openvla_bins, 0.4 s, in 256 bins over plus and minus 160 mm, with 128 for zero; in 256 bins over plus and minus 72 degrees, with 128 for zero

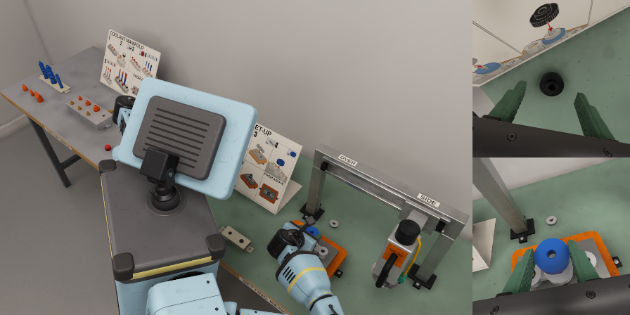R 253 252 1298, 57 -1 82, 73 47 -50, 47. L -106 80 1593, 3 70 71, 16 70 -70, 70. Base. Camera 1248, -3 -70 -71

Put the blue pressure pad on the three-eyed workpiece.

128 131 131 128 128 128 85 128 128 128 128 128 128 161 128 128 128
